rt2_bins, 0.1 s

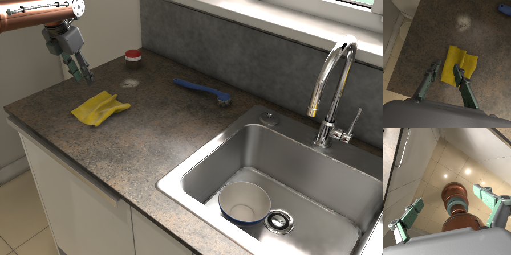R 510 14 1150, 0 0 -100, 0 -100 0, 138. L 217 1016 1014, 18 24 -96, 80 -60 0, 40. Camera 443 2 1580, 10 79 -61, 99 -9 4

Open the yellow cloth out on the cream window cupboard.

0 128 128 128 128 128 128 0 128 128 120 127 129 126 181
